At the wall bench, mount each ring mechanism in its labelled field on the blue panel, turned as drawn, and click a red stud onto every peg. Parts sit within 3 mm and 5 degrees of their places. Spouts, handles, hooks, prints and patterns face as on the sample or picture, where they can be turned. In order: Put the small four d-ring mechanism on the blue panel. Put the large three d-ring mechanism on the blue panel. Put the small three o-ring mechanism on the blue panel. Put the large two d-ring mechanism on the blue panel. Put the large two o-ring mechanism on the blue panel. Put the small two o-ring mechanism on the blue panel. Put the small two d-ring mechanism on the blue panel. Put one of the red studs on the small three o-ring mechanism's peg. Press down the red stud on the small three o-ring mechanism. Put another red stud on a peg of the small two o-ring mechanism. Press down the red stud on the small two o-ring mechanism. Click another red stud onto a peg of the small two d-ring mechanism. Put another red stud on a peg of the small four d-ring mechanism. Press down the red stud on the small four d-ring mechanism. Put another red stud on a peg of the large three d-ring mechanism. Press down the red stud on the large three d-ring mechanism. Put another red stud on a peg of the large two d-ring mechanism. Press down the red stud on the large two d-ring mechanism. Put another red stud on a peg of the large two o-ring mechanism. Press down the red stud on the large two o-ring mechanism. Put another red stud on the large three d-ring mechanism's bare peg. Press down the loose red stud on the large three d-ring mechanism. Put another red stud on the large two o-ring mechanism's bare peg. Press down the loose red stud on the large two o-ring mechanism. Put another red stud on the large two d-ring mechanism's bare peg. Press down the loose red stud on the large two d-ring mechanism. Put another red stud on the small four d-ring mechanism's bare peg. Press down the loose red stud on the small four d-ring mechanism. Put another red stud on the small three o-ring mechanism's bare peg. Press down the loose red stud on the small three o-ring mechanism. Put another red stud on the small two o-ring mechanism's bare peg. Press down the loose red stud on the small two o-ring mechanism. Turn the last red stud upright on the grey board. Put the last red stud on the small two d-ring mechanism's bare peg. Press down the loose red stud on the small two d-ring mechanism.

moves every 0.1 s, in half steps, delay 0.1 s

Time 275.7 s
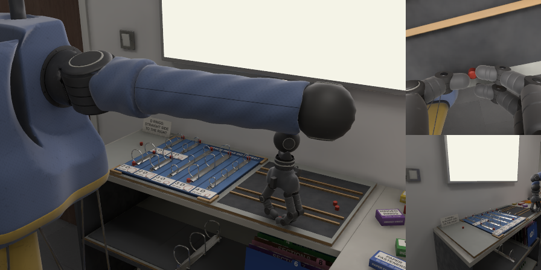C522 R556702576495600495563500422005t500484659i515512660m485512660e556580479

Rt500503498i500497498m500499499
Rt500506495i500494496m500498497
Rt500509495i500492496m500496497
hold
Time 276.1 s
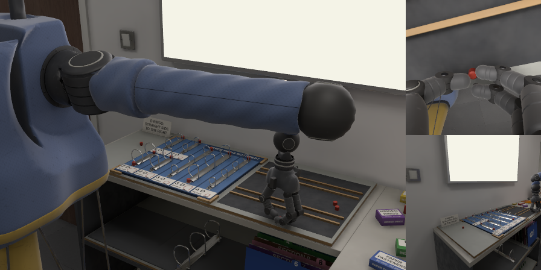C522 R556702576495600496563500422003t500484659i515512660m485508659e556580479

Rt500509495i500490495
Rt500509495i500489495m500498499
R494498501
R487488507
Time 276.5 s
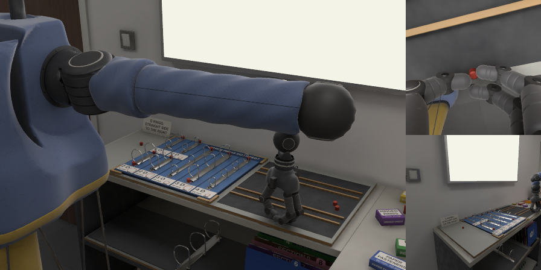C522 R556702576495600496563500423001t500485659i515513661m485504657e556580479

R476478517
R457472535
R440470549500498500500t500509495i500487494m500499500e521478548
R428470560e527472563
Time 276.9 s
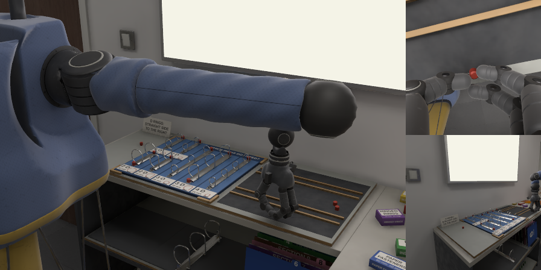C522 R551699580495600496563500423000t500486659i515513661m485503656e557578482

R420472567500498500500e528476579
R418474567500496500500e528476587
R419474566e525472590
R418474567500498503500
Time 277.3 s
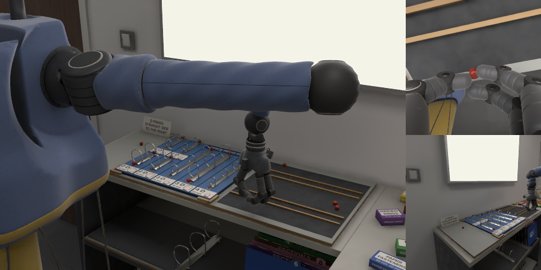C522 R535693594496600495565499424000t500486659i515513662m485502656e564572500

R416476566500496503500
R416474566e514478601
R419474566502498501500e507474606
R419474566502498501500e504476603
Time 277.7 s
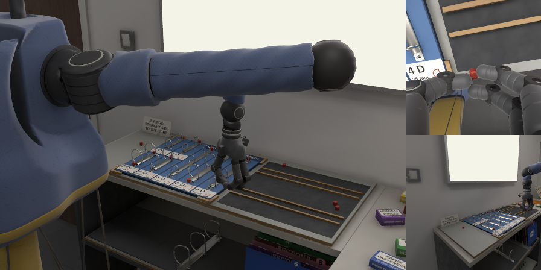C522 R517688609496600495567499425000t500486659i515513662m485502656e568566524

R418474567502496501500t500508495i500486492e499478610
R419476566e495480609
R419476566499498502500e488480614
R419474566499498502500e483482610
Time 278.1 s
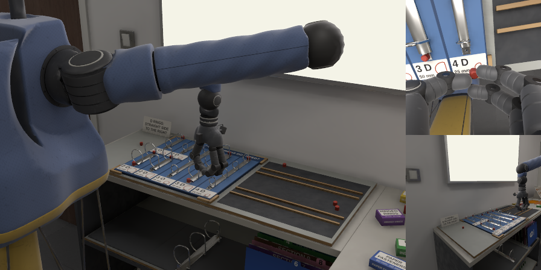C522 R499683623496600496568500427000t500486659i515513662m485502656e568559551

R418474567502496501500e477482608
R419474566e471480603
R419474568502498501500
R419476566500496500500
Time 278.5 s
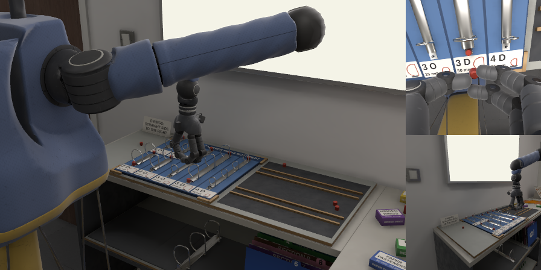C522 R482678638496600495570500428000t500486659i515513662m485502656e562554578

R419476566
R419478566502498501500e457488591
R419482566502498501500e454490589
R425500561502496501500e452504585
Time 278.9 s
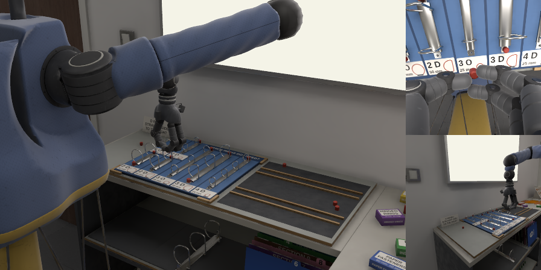C522 R464673653496600495571499430000t500486659i515513662m485502656e552550602

R432526553e458522577
R450556539e467546563
R467576525502498501500e482562545
R484576510
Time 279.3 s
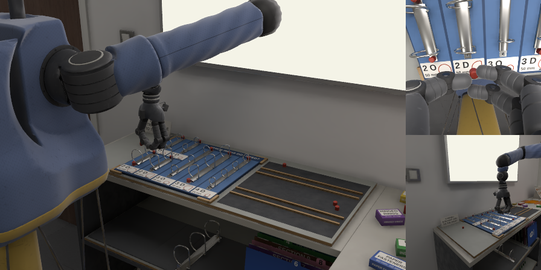C522 R450679665496600495572499431000t500486659i515513662m485502656e541554621

R496566502
R498550496
R497532497
R497514500
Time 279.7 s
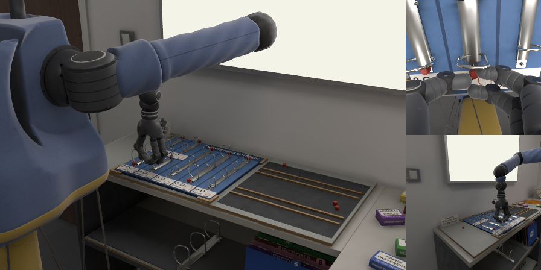C522 R448694666495600495573500432000t500486659i515513662m485502656e540566626

hold
hold
Rt500508496i500486491
R498498499
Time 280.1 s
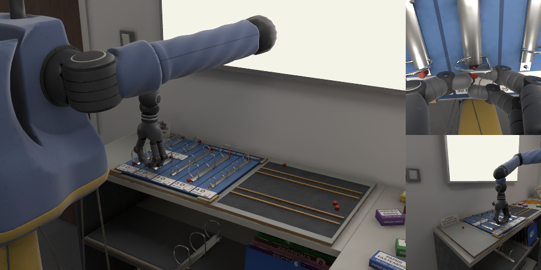C522 R448696666495600496573500432000t500486659i515513662m485502656e540567626

hold
R498500499
hold
hold
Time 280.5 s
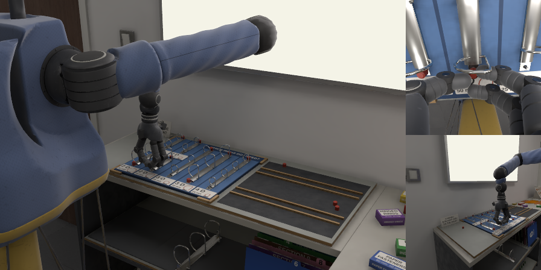C522 R448696666495600496573500432000t500486660i515513661m485502656e540567626

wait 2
R498500499
R498502499
R498504499
R497506500
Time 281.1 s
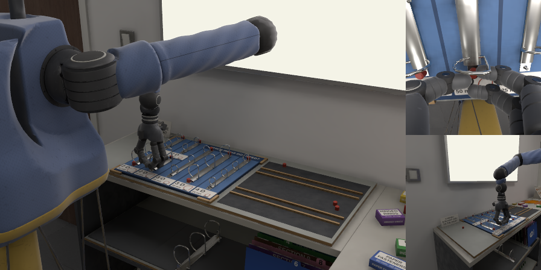C522 R449697666495600496573500432000t500486660i515513661m485502656e540568625

R497508500
R497510500
hold
hold
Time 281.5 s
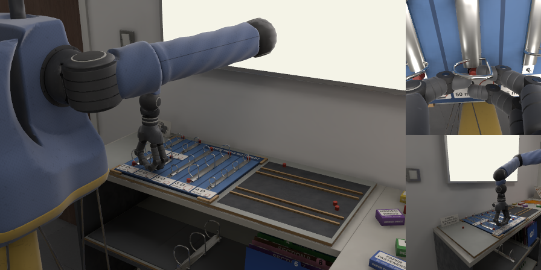C522 R449698666495600496573500432000t500486660i515513661m485502656e540569626

R498498499
hold
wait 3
Rt500508496
Rt500504498i500493496
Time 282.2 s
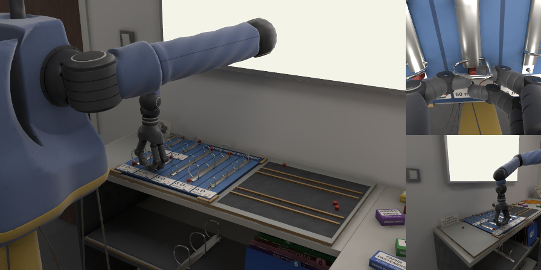C522 R449698666495600496573501432000t500485660i515513661m485502656e540569626

R497494500t500499500i500500501
R497488500t500498500i500502500m500502500
R496484499t500497500i500503500m500503500
R489486501t500495500i500505500m500508501
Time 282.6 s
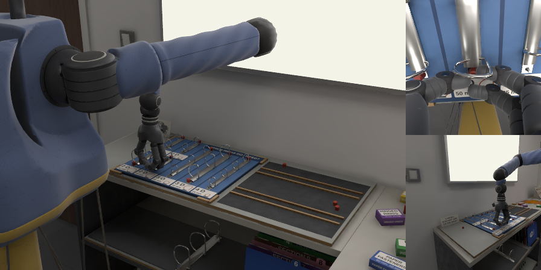C522 R449697666495600496573501432001t500485660i515513661m485503656e540569626

R479490504t500496499i500505499m500512502
R472494506t500498499i500503499m500511503
R472500506i500501499
R482504503m500504502
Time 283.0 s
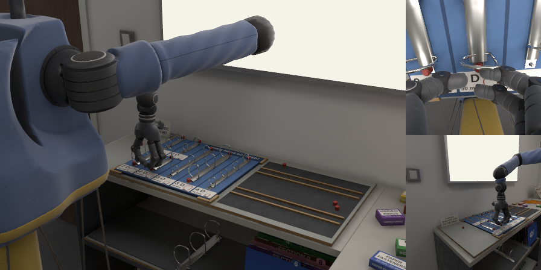C522 R445696667495600496573500432013t500480659i515518661m485514658e538568628

R493508499
R498510499
R498510499
R497514497
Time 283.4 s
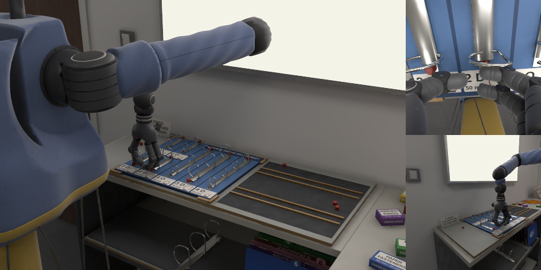C522 R443697667496600496573500432015t500480659i515517658m485517660e537569630

R496516499i500502503
R496518499i500502505
R496522499i500503507
R496524499
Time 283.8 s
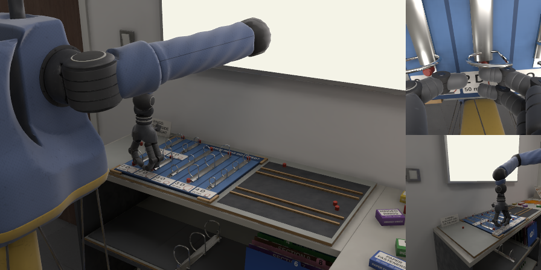C522 R444698667497600496573500431014t500480659i515516655m485517660e536570631

R496524499i500504510
R494524501i500505511
R493524499i500507512
Ri500507513
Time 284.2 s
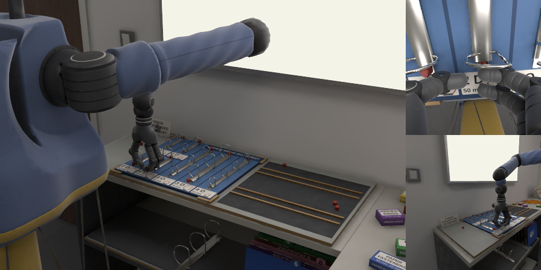C522 R444699667498600496573499431014t500480659i515515654m485517660e536570631

Ri500508514
R493520499t500497500i500513515m500504500
R493508502i500515515
R493492502i500516515
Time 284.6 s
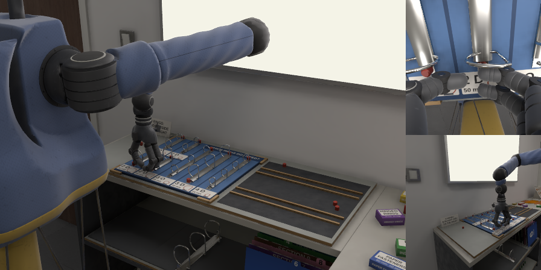C522 R444698667498600497573499431015t500479659i515516656m485518660e536570631

R497472500i500516512
R504450495i500515508e520464472
R517426488i500508501e525444459
R532416480i500494493e536440442
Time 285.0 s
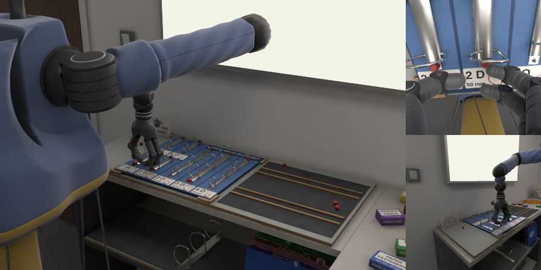C522 R444692668496600496573500432026t500477659i515530670m485521660e537565629

R555434470i500490491e545454426
R576458463i500492493
R588484458
R595502456
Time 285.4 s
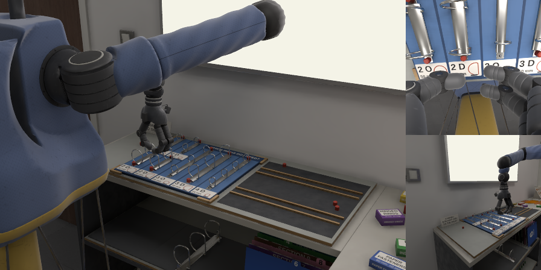C522 R456678661495600496573501432023t500477659i515523661m485521660e546554614

R595510456e554508395
R593510454e544506397
R593510454e543508393
R593510454e538514392
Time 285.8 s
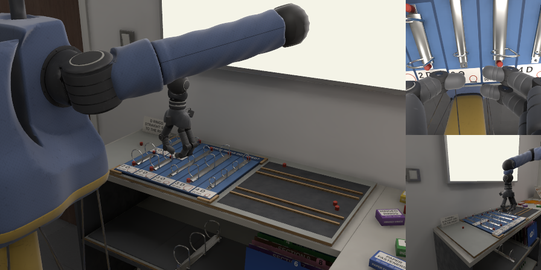C522 R477679652495600496573501432022t500477659i515522660m485521660e558555591

R593510454e533516395
R593512454e527514396
R593512454e522514397
R593510454e516516400
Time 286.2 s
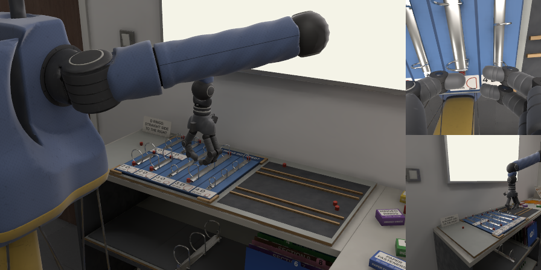C522 R498682642495600496573501432022t500477659i515522660m485521660e565558567

R595508456e513514400
R593510454e508516407
R593510454e505516411
R593510454e501516416
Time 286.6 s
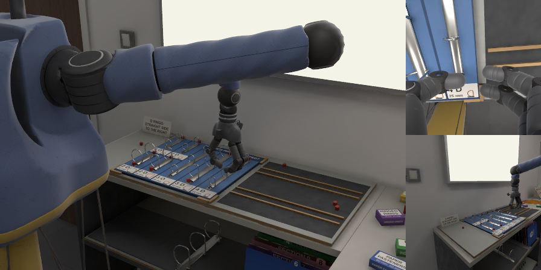C522 R520685632495600496573501432022t500477659i515522660m485521660e568561545

R593510454e500518418
R593510454e497518428
R595510456e496516432
R593510454e493516438
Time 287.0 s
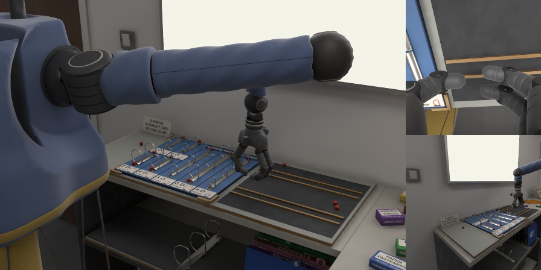C522 R541688622495600496573501432022t500477659i515522660m485521660e568564527

R595508453e492514442
R595508456
R595510456
R593510454
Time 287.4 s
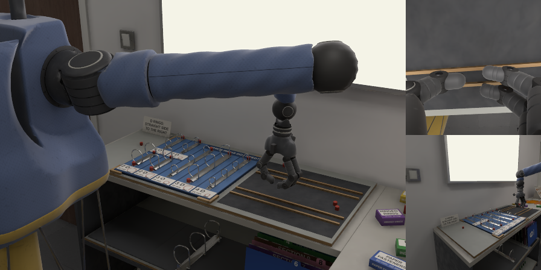C522 R563690612495600496573501432022t500477659i515522660m485521660e567567514

R593510454e494508472
R592510456
R591508458
R588508458
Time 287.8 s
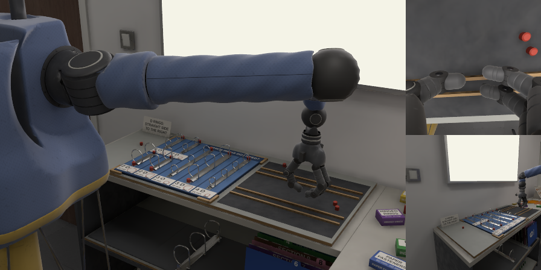C522 R584693602494600496573501432022t500477659i515522660m485521660e565569507

R576508463
R561508469e500502503
R543506478
R528502487
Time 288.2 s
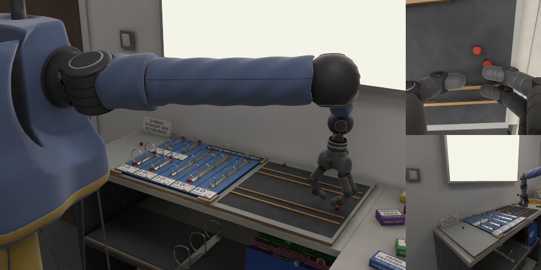C522 R601696593494600496573501432022t500477659i515522660m485521660e565570504

R512500494
R501498498498500499500
hold
hold
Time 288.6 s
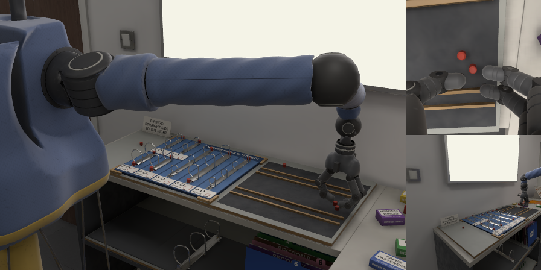C522 R606697592495600495573500432022t500477659i515522660m485521660e565570505

hold
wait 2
R496494502
hold
hold
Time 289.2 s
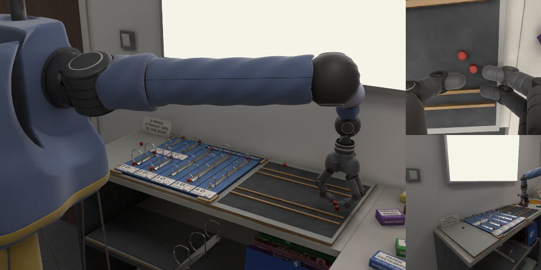C522 R605697592495600495573500432022t500477659i515522660m485521660e565570505

hold
R497506497t500504500i500495500m500495500
R495514496
R495516496i500495500m500495500
R496514499t500504500i500495500m500495500
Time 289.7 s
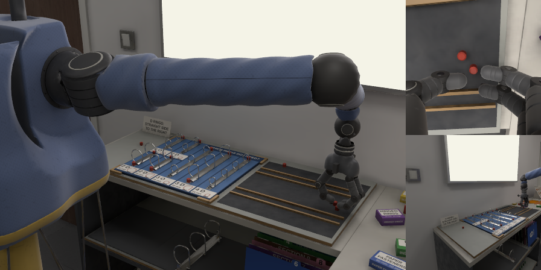C522 R605699592495600495573500432016t500480659i515519660m485518660e565571505

R497512500i500495500m500495500
R497506500t500504500i500495500m500495500
R498500499t500504500i500494500m500495500
Rt500501500i500498500m500495500
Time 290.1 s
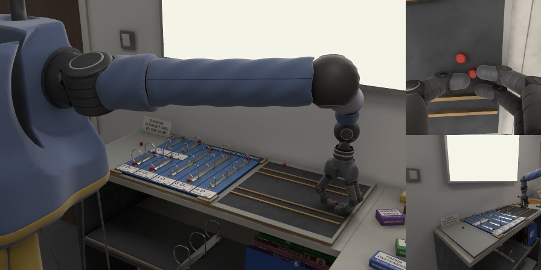C522 R605702592495600495573500432007t500484659i515513660m485512660e565572506

Rt500501498i500498498m500499499
R497498500t500505496i500496497m500498498
Rt500508495i500493496m500496497
Rt500508495i500492496m500496497
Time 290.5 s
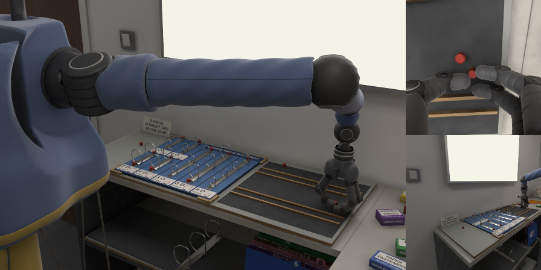C522 R605702591495600495573500432004t500484659i515512660m485509659e565572506

Rt500509495i500491496m500496498
Ri500490495m500497499
R496494499
R492484501t500509495i500489495
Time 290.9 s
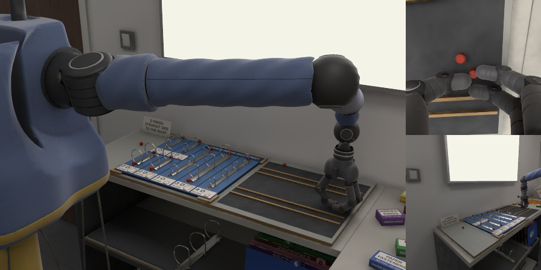C522 R605702592495600495573500432001t500485659i515513661m485504657e565572506

R483474505
R462474513
R438482519
R416484527e502496504
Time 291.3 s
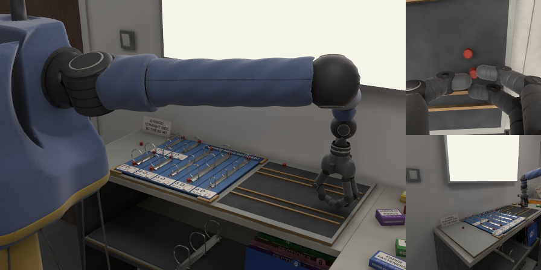C522 R601698593496600495573500432000t500486659i515513661m485503656e565571504

R404480533e502490504
R397480535e503492513
R396480534e503496515
R397480535e505494519
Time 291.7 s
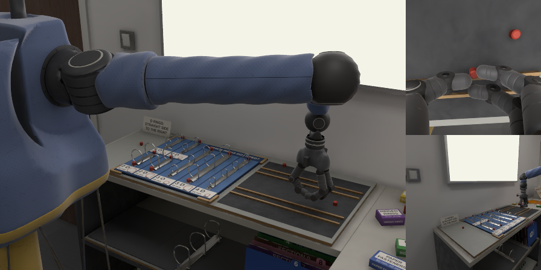C522 R581695600496600495573499432000t500486659i515513661m485503656e565570505

R397480535e506492528
R396480537e507490536
R397480535i500488493e507492539
R399478536e507492542
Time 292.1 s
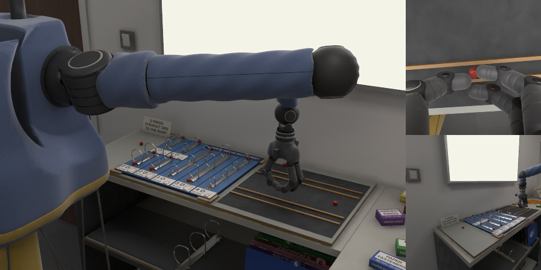C522 R559691607496600495573499432000t500486659i515513661m485503656e566567511

R397478535e508490545
R397480535e507488555
R397480535e505486563
R397482535e504486568
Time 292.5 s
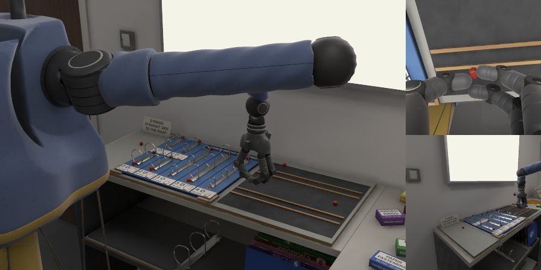C522 R537687615496600495573499432000t500486659i515513661m485503656e568564523

R397480535e502488574
R401480533e502488571
R407484533e499490571
R423498525e498498563
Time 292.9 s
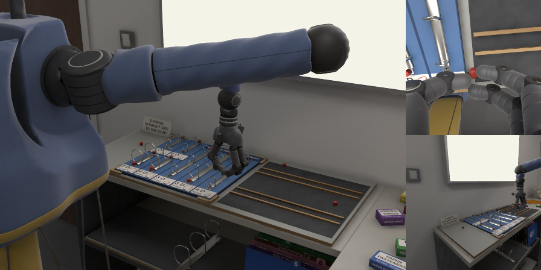C522 R515684623496600495573499432000t500486659i515513661m485503656e568560540

R441516519e499510553
R466538511e501526534
R483554505e503536518
R494548501
